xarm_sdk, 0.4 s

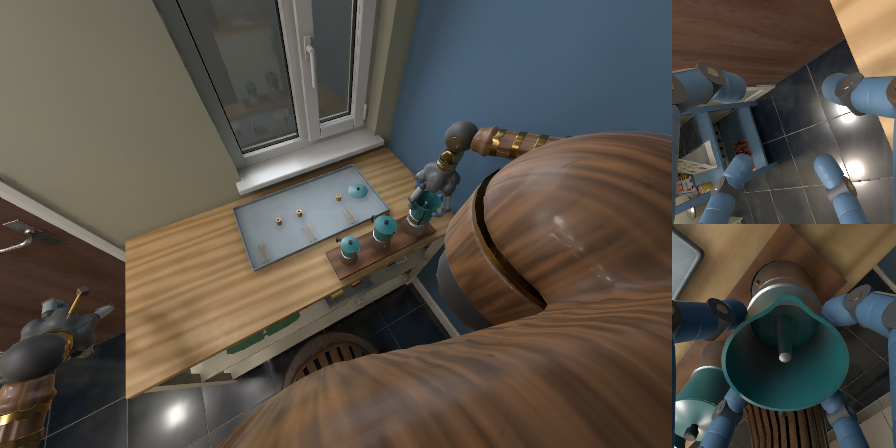R 401 -593 195, 0 0 -100, -99 10 0, 88, tips 0 -53 178, 55 0 178, 0 55 178, -53 0 178. L 560 577 155, 59 40 -70, 28 -92 -29, 90, tips 0 55 179, 54 0 179, 0 -55 179, -54 0 179. Base. Head -29 57. Camera 95 -35 858, 48 -26 -83, -48 -88 0
right.set_servo_cartesian([400.9, -593.3, 195.4, 179.8, -0.1, -96.0])
right.set_gripper_position(384)
right.move_thumb(0.0, -53.3, 178.4)
right.move_index(54.7, -0.2, 178.3)
right.move_middle(0.0, 54.6, 178.2)
right.move_ring(-53.1, 0.2, 178.4)
left.set_servo_cartesian([560.3, 576.8, 154.8, -157.7, -40.4, 2.0])
left.set_gripper_position(391)
left.move_thumb(0.0, 54.9, 178.7)
left.move_index(54.4, 0.0, 178.6)
left.move_middle(0.0, -54.5, 178.7)
left.move_ring(-54.4, 0.0, 178.6)
base.move(0.0, 0.0, 0.0)
head.move(-28.7, 56.5)

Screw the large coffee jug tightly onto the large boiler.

right.set_servo_cartesian([400.8, -592.5, 173.3, 179.8, -0.1, -96.0])
right.set_gripper_position(319)
right.move_thumb(0.0, -34.9, 172.8)
right.move_index(27.0, -0.1, 169.6)
right.move_middle(1.4, 27.6, 170.2)
right.move_ring(-27.1, 0.5, 170.4)
left.set_servo_cartesian([560.4, 576.9, 154.7, -157.8, -40.3, 2.1])
left.move_index(54.2, 0.0, 178.2)
left.move_middle(0.0, -54.3, 179.1)
left.move_ring(-54.1, 0.0, 178.2)
base.move(0.1, 0.0, 0.0)
